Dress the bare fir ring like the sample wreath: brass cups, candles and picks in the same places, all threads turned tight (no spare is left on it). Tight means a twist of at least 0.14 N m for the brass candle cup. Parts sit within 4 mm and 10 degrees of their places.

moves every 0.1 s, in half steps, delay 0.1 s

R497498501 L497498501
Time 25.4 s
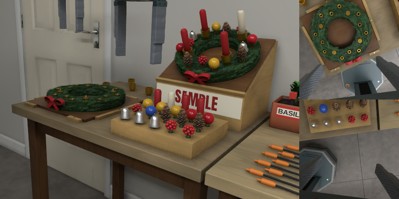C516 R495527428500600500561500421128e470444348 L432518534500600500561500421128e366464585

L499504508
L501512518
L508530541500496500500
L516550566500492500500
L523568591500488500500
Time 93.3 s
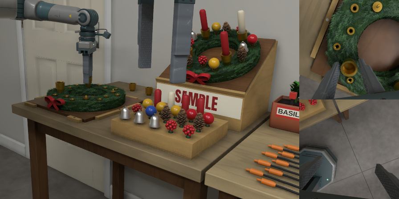C516 R507527384500600500539500408128e462443313 L438575577499600500509500400045e357500600

Re502500505 L496500498500356500500e500498500
L496498498500348500500
L498498499500346500500
L498498499500346500500
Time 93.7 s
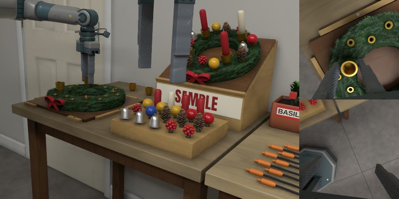C516 R507527384500600500539500408128e462443313 L438575577499600499576500435045e357500600

L500498500500346500500
L499498497500346500500e502500501
L499498497500344500500
L499498497500344500500
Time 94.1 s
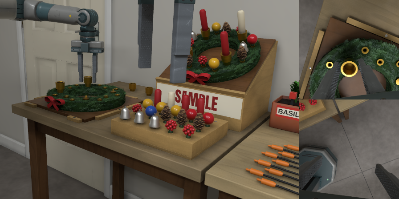C516 R507527384500600500539500408128e462443313 L438575577500600499600500500045e356501600

L498498499500344500500
L498498499500346500500e504498502
L498498499500346500500
L500498500500346500500
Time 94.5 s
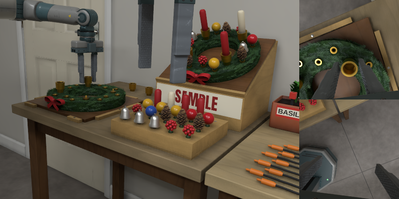C516 R507527384500600500539500408128e462442313 L438575577500600499561501579045e356500600

L498498499500344500500
L498498499500344500500e504500502
L498498499502344501500
L500498500502346501500
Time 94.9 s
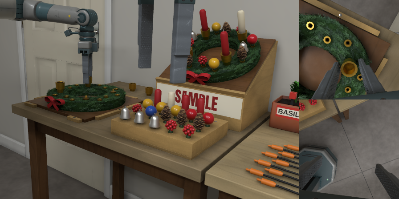C516 R507527384500600500539500408128e462443313 L438575577501600499484501599045e356500600

L498498499500346500500
L498500499500346500500e505500502
L498498499500344500500
L498498499500344500500
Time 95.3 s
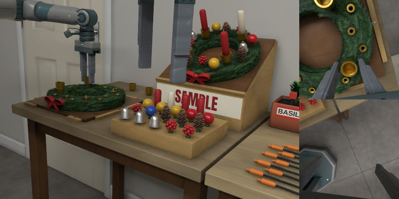C516 R507527384500600500539500408128e462443313 L438575577500600500424500564045e356501600

L498498499500344500500
L498498499500346500500e506498501
L498498499502346501500
L498498499502346501500
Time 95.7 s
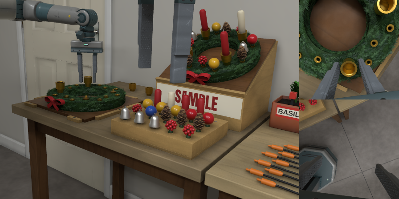C516 R507527384500600500539500408128e462443313 L438575577500600500402500478045e356501600

L498498499500352500500
L498498499500390500500
L498498499500434500500
hold
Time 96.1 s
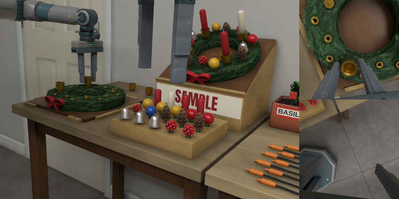C516 R507527384500600500539500408128e462442313 L438575577500600500435500424045e356501600

L498498499500490500460
L498498499500498500460
L498498499500500500463
hold
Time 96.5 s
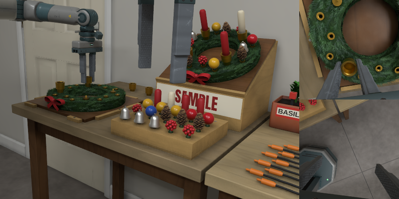C516 R507527384500600500539500408128e462442313 L438575577500600500438500421035e356501600

L498498499500508500500
L498498499500544500500e504494502
L498498499500588500500
L498498499500626500500
L499498497500644500500
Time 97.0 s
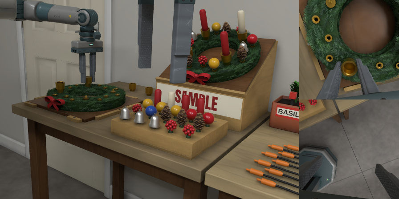C516 R507527384500600500539500408128e462443313 L438575577500600500426500433035e356501600

L499498497500652500500e502498501
L499498497500654500500
L499498497500654500500
L499498497500654500500
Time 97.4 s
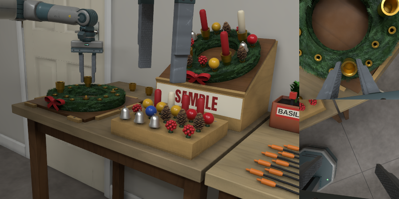C516 R507527384500600500539500408128e462442313 L438575577500600501401500513035e356501600

Re502500505 L499498497500656500500e502498501
L498498499500656500500
L498500499500656500500
L496500498500654500500
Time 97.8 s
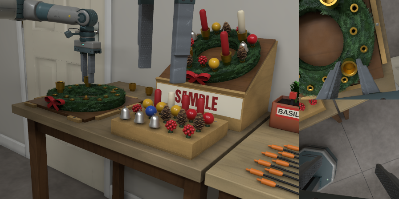C516 R507527384500600500539500408128e462442313 L438575577500600500442500581035e356501600

L496500498500654500500e504498502
L496500498500654500500
L496500498500656500500
L496500498500656500500
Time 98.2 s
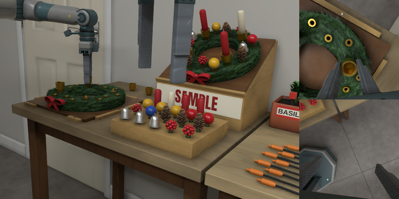C516 R507527384500600500539500408128e462442313 L438575577501600500519500598035e356500600

L496500498500656500500e506498501
Re504506502 L498500499500656500500
L498500499500654500500
L498500499500654500500e505500502
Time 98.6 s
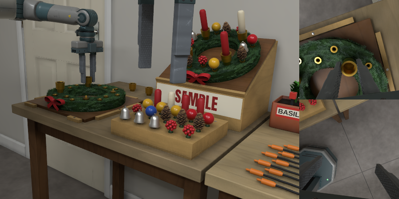C516 R507527384500600500539500408128e462442313 L438575577500600500579500562035e356500600

L498500499500654500500
L497500501500656500500
L497500501500656500500e508496501
L497500501500656500500
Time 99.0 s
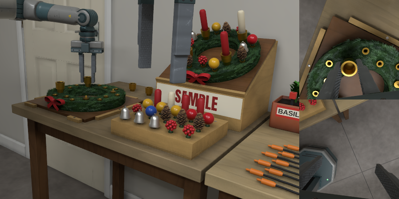C516 R507527384500600500539500408128e462443313 L438575577500600499597500476035e356500600

L497500501500656500500
L498500499500654500500
L498500499500654500500
Re502500505 L498500499500648500500e504496500
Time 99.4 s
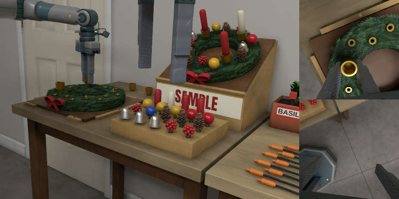C516 R507527384500600500539500408128e462443313 L438575577499600500549500413035e357500600

L498500499500610500500
L498500499500566500500
hold
hold
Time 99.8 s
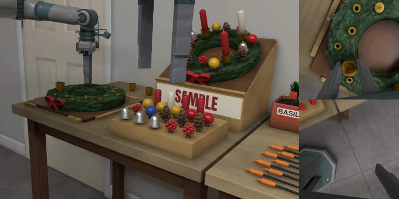C516 R507527384500600500539500408128e462443313 L438575577499600500497500400035e357500600

hold
hold
L498500499500500500511
hold
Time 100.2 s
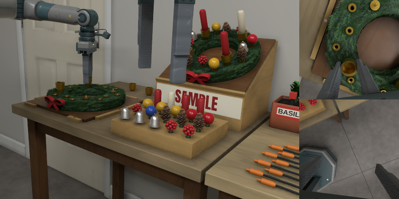C516 R507527384500600500539500408128e462443313 L438575577499600500492500400035e357500600

hold
hold
L498496499500494500500
L498498499500458500500
L498498499500416500500
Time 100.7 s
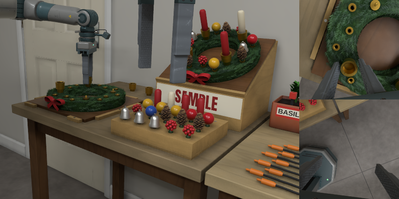C516 R507527384500600500539500408128e462443313 L438576577499600500493500400046e357500600

L498498499500380500500
L501498498500362500500
L501498498500356500500e504500502
L501498498500354500500
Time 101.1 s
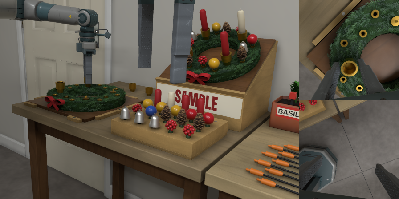C516 R507527384500600500539500408128e462443313 L438575577499600500550500414046e357500600

L498498499500354500500
L498498499500354500500
L498498499500354500500e502498501
L498498499500352500500
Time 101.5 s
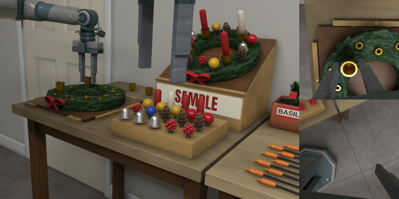C516 R507527384500600500539500408128e462442313 L438575577500600499593500464046e356501600

L498498499500352500500
L498498499500352500500
L498498499500354500500
L499498497500354500500e504498502
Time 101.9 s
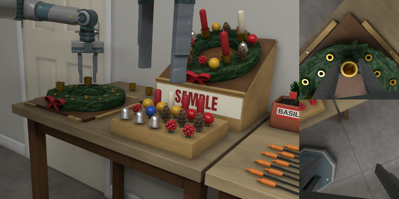C516 R507527384500600500539500408128e462442313 L438576577500600499588501548046e356501600

L499498497500354500500
L498498499500352500500
L500498500500352500500
L498498499500352500500
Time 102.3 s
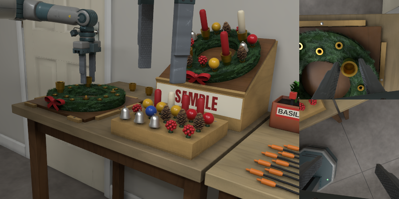C516 R507527384500600500539500408128e462442313 L438575577501600499539501592046e356500600

L498498499500352500500e506498501
L498498499502354501500
L498498499502354501500
L500498500500354500500
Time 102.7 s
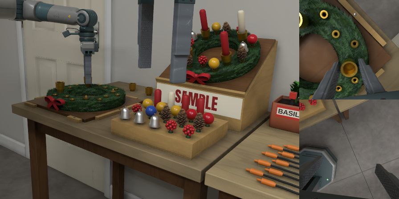C516 R507527384500600500539500408128e462442313 L438575577501600500454500589046e356501600

L500498500500352500500
L500498500500352500500e505498502
L498498499500352500500
L498498499500354500500
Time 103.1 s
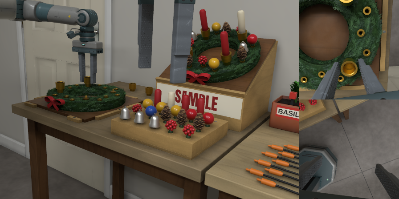C516 R507527384500600500539500408128e462443313 L438576577500600500405500532046e356501600

L498498499500354500500
L498498499500360500500
L498498499500396500500e506498501
L498498499500438500500
